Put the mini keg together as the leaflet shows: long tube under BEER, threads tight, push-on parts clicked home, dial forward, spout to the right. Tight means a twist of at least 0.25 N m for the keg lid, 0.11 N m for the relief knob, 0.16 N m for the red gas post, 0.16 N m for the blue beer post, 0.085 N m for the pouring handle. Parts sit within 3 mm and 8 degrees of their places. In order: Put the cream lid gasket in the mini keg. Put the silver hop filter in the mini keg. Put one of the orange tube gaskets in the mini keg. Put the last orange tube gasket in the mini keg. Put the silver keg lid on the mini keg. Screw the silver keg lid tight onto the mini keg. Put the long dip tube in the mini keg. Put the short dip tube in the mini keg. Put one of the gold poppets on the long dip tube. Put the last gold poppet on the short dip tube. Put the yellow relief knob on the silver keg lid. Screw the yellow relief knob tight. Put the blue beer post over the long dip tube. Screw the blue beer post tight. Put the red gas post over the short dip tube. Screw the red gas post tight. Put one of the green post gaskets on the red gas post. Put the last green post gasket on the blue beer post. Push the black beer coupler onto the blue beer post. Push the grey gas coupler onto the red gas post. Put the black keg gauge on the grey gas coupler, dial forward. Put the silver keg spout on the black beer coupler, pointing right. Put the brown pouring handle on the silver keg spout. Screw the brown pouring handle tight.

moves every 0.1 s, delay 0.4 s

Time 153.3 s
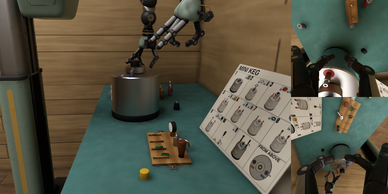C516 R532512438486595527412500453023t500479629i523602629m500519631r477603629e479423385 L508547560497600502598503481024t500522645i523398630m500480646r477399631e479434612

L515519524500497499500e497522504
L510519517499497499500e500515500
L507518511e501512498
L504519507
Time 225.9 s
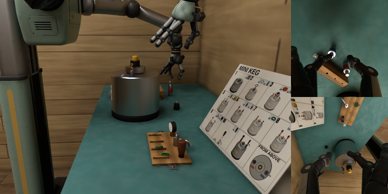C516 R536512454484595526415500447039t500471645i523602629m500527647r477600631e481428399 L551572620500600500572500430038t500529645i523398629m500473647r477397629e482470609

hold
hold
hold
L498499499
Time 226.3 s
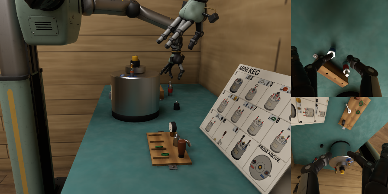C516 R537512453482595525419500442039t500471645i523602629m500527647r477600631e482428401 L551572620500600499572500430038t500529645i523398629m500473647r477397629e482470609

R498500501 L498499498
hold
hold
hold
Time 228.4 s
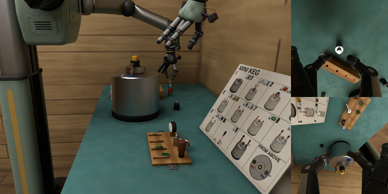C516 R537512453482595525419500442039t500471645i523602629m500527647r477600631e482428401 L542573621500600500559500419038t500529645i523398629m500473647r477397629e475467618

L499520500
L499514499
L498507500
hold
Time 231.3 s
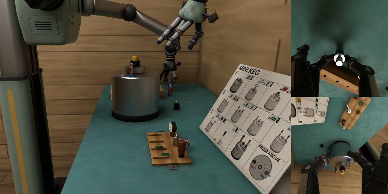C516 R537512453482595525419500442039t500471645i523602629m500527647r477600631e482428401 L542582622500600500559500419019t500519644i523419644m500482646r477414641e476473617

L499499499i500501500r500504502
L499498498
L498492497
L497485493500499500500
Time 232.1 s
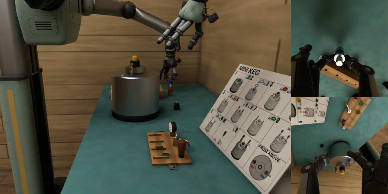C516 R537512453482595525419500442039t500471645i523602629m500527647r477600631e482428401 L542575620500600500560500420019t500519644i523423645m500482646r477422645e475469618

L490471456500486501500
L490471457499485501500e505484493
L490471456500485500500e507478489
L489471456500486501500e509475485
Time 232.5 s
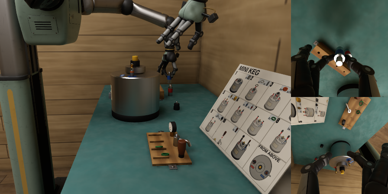C516 R537512453482595525419500442039t500471645i523602629m500527647r477600631e482428401 L539565604501600501574500432019t500519644i523423645m500483646r477422645e472464621

L489471456500486501500e509477484
L490471456500485500500e510476481
L490472457500485501500e510474478
L490471457499486501500e509475477
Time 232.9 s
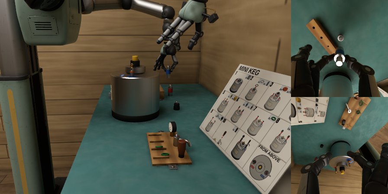C516 R537512453482595525419500442039t500471645i523602629m500527647r477600631e482428401 L534552585500600501587501450019t500519644i523423645m500482646r477422645e474455618

L490471457499486500500e508476476
L489471456500485500500e508477474
L488472457500485501500e507477472
L487472456500484501500e506477471
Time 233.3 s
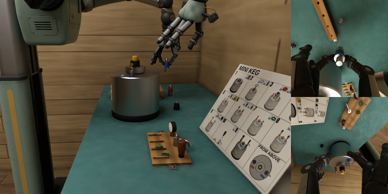C516 R537512453482595525419500442039t500471645i523602629m500527647r477600631e482428401 L531540566499600501596501471019t500519644i523423645m500482646r477422645e477443610

L485474457500483501500e504477471
L481476457499482501500e502479472
L478480458499484500500e502486476
L475481458500487500500e501485475
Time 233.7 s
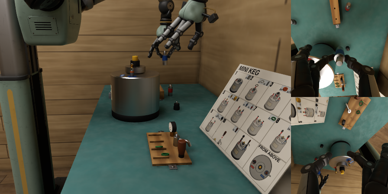C516 R537512453482595525419500442039t500471645i523602629m500527647r477600631e482428401 L525526544498600501600502497019t500519644i523423645m500482646r477422645e479433598

L472483460500488501500e500484473
L469486460499487501500e500488477
L467489461499486500500
L465490463500486500500
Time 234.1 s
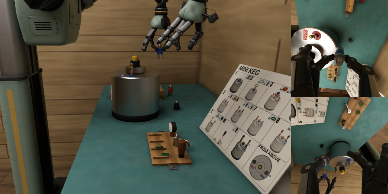C516 R537512453482595525419500442039t500471645i523602629m500527647r477600631e482428401 L517519528498600501598502518019t500519644i523423645m500482646r477422645e480424587

L464491463500486501500
L465492464499486501500
L471495471499487501500
L477498478499489501500e499496482
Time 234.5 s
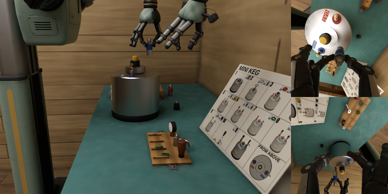C516 R537512453482595525419500442039t500471645i523602629m500527647r477600631e482428401 L503513510498600501593502538019t500519644i523423645m500482646r477422645e480420577

L485506487e496493486
L491512493500498500500e500499490
L495514497e505506494
L498513500e506508498
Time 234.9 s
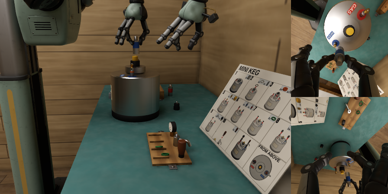C516 R537512453482595525419500442039t500471645i523602629m500527647r477600631e482428401 L490512495497600500583503556019t500519644i523422645m500482646r477422645e481419568

L499507501e504505500
Le501502501
L499499501
hold
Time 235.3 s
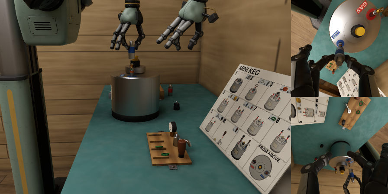C516 R537512453482595525419500442039t500471645i523602629m500527647r477600631e482428401 L488518494497600500582503557019t500519644i523422645m500482646r477422645e482420565

hold
hold
hold
hold
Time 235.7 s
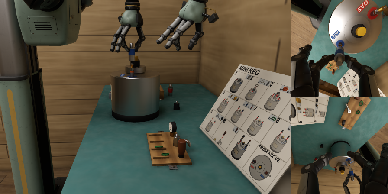C516 R537512453482595525419500442039t500471645i523602629m500527647r477600631e482428401 L488518494497600500583503556019t500519644i523422645m500482646r477422645e482421565

L499499502
L499499503
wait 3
L498502502
L498505502
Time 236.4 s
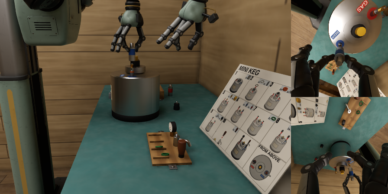C516 R537512453482595525419500442039t500471645i523602629m500527647r477600631e482428401 L489518495497600500583503556019t500519644i523422645m500482646r477422645e482421565

L499507502
L499506502
L498505502
L498505501
hold
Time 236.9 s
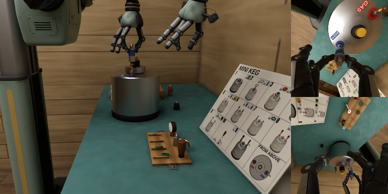C516 R537512453482595525419500442039t500471645i523602629m500527647r477600631e482428401 L488520495497600500583503556019t500519644i523422645m500482646r477422645e483422565

hold
hold
L499502501
L499506501
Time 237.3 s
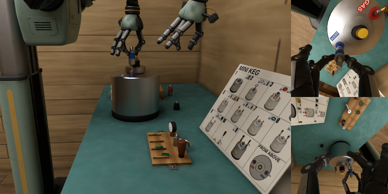C516 R537512453482595525419500442039t500471645i523602629m500527647r477600631e482428401 L488523495497600500583503556019t500519644i523422645m500482646r477422645e484423565

L499510501
L499511501
L499510501
L498507501500497500500
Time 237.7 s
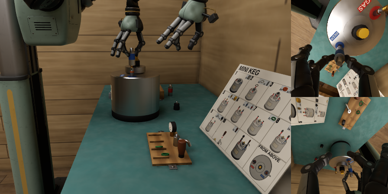C516 R537512453482595525419500442039t500471645i523602629m500527647r477600631e482428401 L488525495497600500583503556019t500519644i523422645m500482646r477422645e484424565

L498504501500484500500
L499502501499470500500e504508504
L499501502499463500500
L499501502500462500500
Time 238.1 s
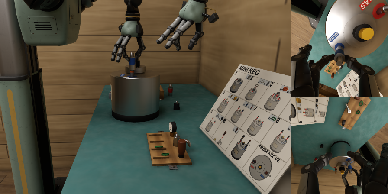C516 R537512453482595525419500442039t500471645i523602629m500527647r477600631e482428401 L488529495497600500582503558019t500519644i523422645m500482646r477422645e486427564

L499501501500463501500
L499501501500462500500e504508504
L499501502500462500500
L498501501499463500500
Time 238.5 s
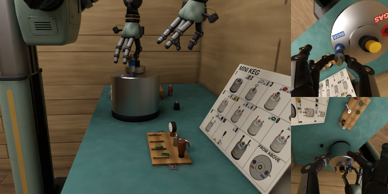C516 R537512453482595525419500442039t500471645i523602629m500527647r477600631e482428401 L488530495497600498543503590019t500519644i523422645m500482646r477422645e488431566

L498501501499462500500e503508503
L499501501500462500500e499498499
L499501501500462500500e497493497
L498501501500465500500
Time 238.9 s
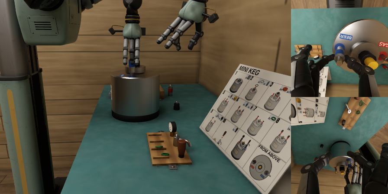C516 R537512453482595525419500442039t500471645i523602629m500527647r477600631e482428401 L488531495499600496479503598019t500519644i523422645m500482646r477422645e489435568

L498500501499479500500
L499499501499493500500
L499499501500499500500
hold
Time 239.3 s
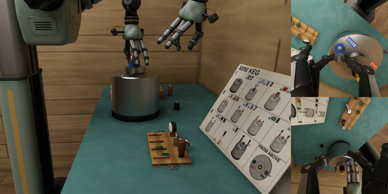C516 R537512453482595525419500442039t500471645i523602629m500527647r477600631e482428401 L488532495501600496432503574019t500519644i523422645m500482646r477422645e489434567

hold
L499502501
L499505501500504500500
L499503501502522500500
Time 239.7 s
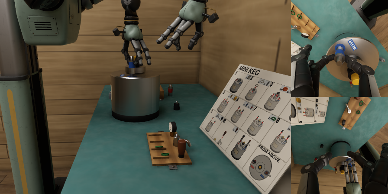C516 R537512453482595525419500442039t500471645i523602629m500527647r477600631e482428401 L488532495501600496430503572019t500519644i523422645m500482646r477422645e489435567

L498501500504543500500e497491487
L498501500503552499500
L498501501501554499500e495488494
L498501502500554500500
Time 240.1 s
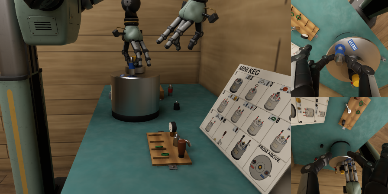C516 R537512453482595525419500442039t500471645i523602629m500527647r477600631e482428401 L488533495500600497441502581019t500519644i523422645m500482646r477422645e489435566

L498501502501555500500
L497501502501554500500e494489494
L497501502501554500500
L497501503501555499500
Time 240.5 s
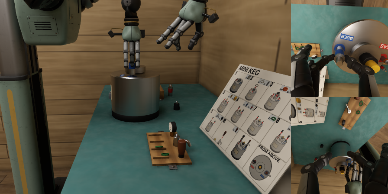C516 R537512453482595525419500442039t500471645i523602629m500527647r477600631e482428401 L488533495500600499517501599019t500519644i523422645m500482646r477422645e487429563

L498501503500555499500e494490495
L498501503501554500500
L498501503501554500500e493489492
L499501504501554499500
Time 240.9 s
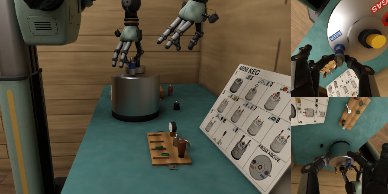C516 R537512453482595525419500442039t500471645i523602629m500527647r477600631e482428401 L488533495500600499589500546019t500519644i523422645m500482646r477422645e485424561

L499501504500554499500
L499501504500555499500e492489493
L499501504501551499500t500482493m500529487e491489491
L500501503501531499500t500494498m500510497e495495494
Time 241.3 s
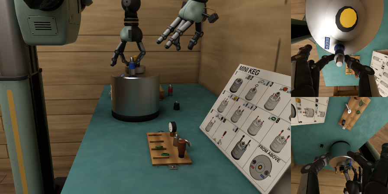C516 R537512453482595525419500442039t500471645i523602629m500527647r477600631e482428401 L488533495500600500597500477019t500519644i523422645m500482646r477422645e481419558

L500501503t500500499m500500501
Lt500501500m500499500
hold
Lm500499500
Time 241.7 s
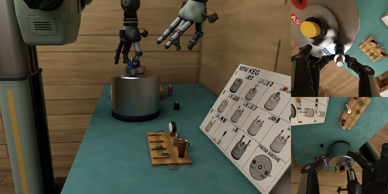C516 R537512453482595525419500442039t500471645i523602629m500527647r477600631e482428401 L488533495500600500560500420021t500520644i523422645m500482646r477422645e478415556

Lt500502500m500497500
Lt500504500m500495500
Lt500504499m500496499
Lm500498499
